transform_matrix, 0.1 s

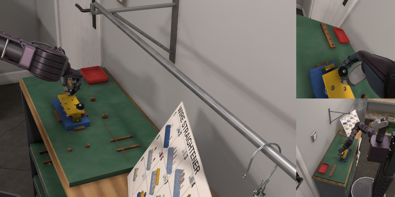R 420 -110 85, 1 0 -100, 89 46 1, 22, tips 7 21 104, 21 55 106, 6 56 106, -8 36 47, -18 35 42. Base. Camera -47 -1505 841, 44 76 -47, 87 -48 3
matrix: -0.458 0.889 0.006 0.420 0.889 0.458 0.002 -0.110 -0.001 0.006 -1.000 0.085; gripper: 0.022; thumb: 0.007 0.021 0.104; index: 0.021 0.055 0.106; middle: 0.006 0.056 0.106; ring: -0.008 0.036 0.047; little: -0.018 0.035 0.042
base: 0.000 0.000 0.000

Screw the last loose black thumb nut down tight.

matrix: -0.526 0.850 0.002 0.419 0.850 0.526 -0.006 -0.110 -0.007 -0.002 -1.000 0.085; gripper: 0.031; thumb: 0.009 0.015 0.104; index: 0.020 0.062 0.105; middle: 0.006 0.061 0.105; ring: -0.009 0.035 0.047; little: -0.018 0.034 0.043
